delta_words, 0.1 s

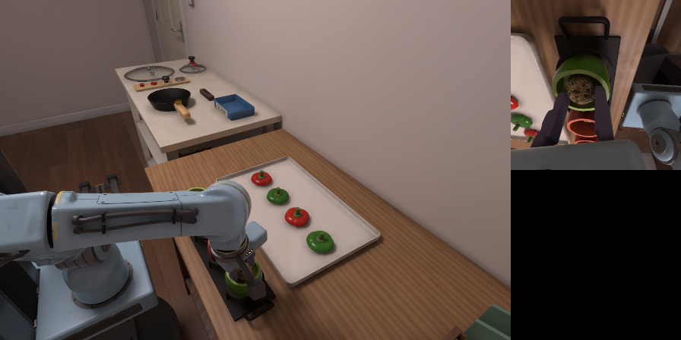R -42 501 328, 5 100 6, -72 8 -69, 36. Camera 587, 0 59 81, 100 0 0

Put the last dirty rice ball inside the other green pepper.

R right 2 down 2 away 2 tipnear 3 tipleft 3 close 5
